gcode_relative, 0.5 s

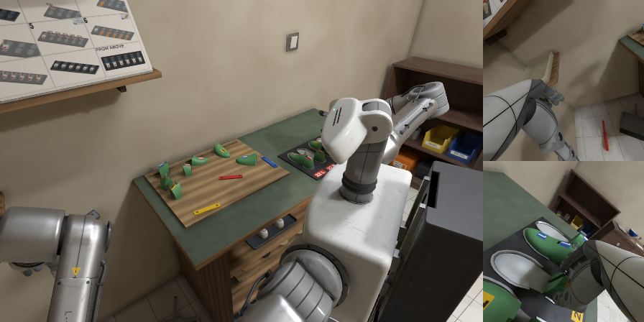R 254 -768 46, 0 2 -100, -33 -94 -2, 30, tips 15 26 134, 26 72 135, 7 71 135, -11 47 60. L 520 428 250, 0 0 -100, -100 0 0, 104, tips 9 10 133, 25 -112 135, 7 -113 135, -11 -113 131. Base. Camera -2 511 761, 46 -69 -56, -84 -54 -3

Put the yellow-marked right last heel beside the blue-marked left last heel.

T1 G91 G1 X0.5 Y0.7 Z15.7 A0.0 B0.0 C0.0 S35.0
T1 M100 (thumb) -0.3 -23.6 5.2
T1 M100 (index) 1.2 12.6 2.3
T1 M100 (middle) 0.2 12.4 3.3
